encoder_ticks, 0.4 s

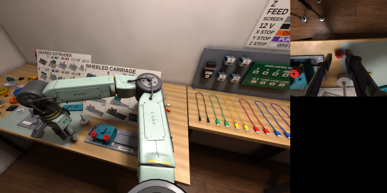R joints -10 99 -83 109 -78 94 -58, 420 422 51, -1 0 -100, 4 100 0, 36. Torso joints 605. Base. Camera 238 21 523, 73 18 -65, 24 -97 0
1938,3179,1107,3291,1156,3113,1388,36,605,0,0,2048

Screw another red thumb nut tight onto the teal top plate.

1938,3167,1089,3292,1139,3101,1387,36,605,0,0,2048
